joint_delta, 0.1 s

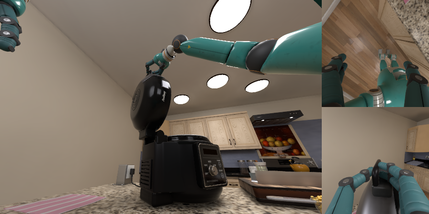R joints -17 147 92 75 -108 46 -45, 603 -169 1533, 97 24 8, 24 -97 0, 7, tips 0 -9 144, 12 14 146, -12 15 145. L joints 163 80 -94 94 -47 115 -35, 382 242 1243, 0 0 -100, 0 -100 0, 126, tips 0 75 145, 12 -74 147, -12 -74 147. Torso joints 411. Camera 160 -29 1053, 79 -38 48, -43 -90 0

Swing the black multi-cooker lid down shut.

R500498500504496499507493t500515493i500486494m500493498 L500499500500500500500500
